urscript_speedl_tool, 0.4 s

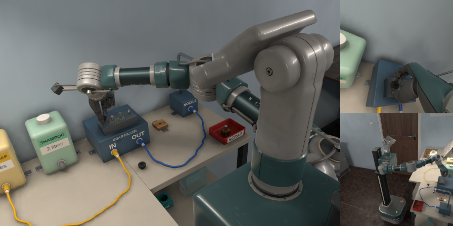R -271 539 841, 0 100 0, -13 0 99, 16, tips 13 31 124, 25 62 125, 5 63 125, -10 42 56, -22 42 51. Base. Camera 1491, -4 54 84, 100 7 0

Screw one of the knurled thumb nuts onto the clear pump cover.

speedl(in_tool([0.000, 0.001, 0.002, 0.00, 0.01, -0.15]), a=5)
rq_move(251)
set_thumb([0.000, 0.000, 0.001])
set_index([-0.001, -0.003, -0.001])
set_middle([0.000, 0.000, 0.000])
set_ring([-0.001, 0.003, -0.001])
set_little([0.000, 0.000, 0.000])
set_base([0.000, 0.000, -0.003])
